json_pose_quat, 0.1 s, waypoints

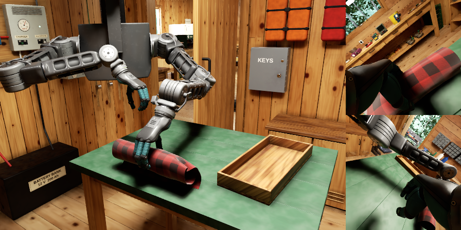R 386 67 163, 1 1 -100, 58 82 1, 31, tips 15 24 124, 21 70 125, 4 70 125, -12 70 122. L 670 75 68, 0 0 -100, -63 78 0, 61, tips 16 -2 124, 21 -78 126, 4 -79 125, -12 -79 121. Base. Camera 1425 10 446, -94 18 -30, 19 98 -3
{"right": {"position": [0.386, 0.067, 0.163], "rotation": [0.005, 0.302, 0.953, 0.006], "gripper": 0.031, "thumb": [0.015, 0.024, 0.124], "index": [0.021, 0.070, 0.125], "middle": [0.004, 0.070, 0.125], "ring": [-0.012, 0.070, 0.122]}, "left": {"position": [0.670, 0.075, 0.068], "rotation": [0.001, 0.333, -0.943, 0.002], "gripper": 0.061, "thumb": [0.016, -0.002, 0.124], "index": [0.021, -0.078, 0.126], "middle": [0.004, -0.079, 0.125], "ring": [-0.012, -0.079, 0.121]}, "base": [0.000, 0.000, 0.000]}

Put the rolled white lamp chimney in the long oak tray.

{"right": {"position": [0.387, 0.067, 0.163], "rotation": [0.003, 0.309, 0.951, 0.006], "middle": [0.004, 0.069, 0.125], "ring": [-0.013, 0.070, 0.122]}, "left": {"position": [0.669, 0.074, 0.092], "rotation": [0.000, 0.334, -0.942, 0.002], "gripper": 0.047, "thumb": [0.017, -0.032, 0.122], "index": [0.021, -0.061, 0.123], "middle": [0.004, -0.073, 0.124], "ring": [-0.012, -0.074, 0.122]}}
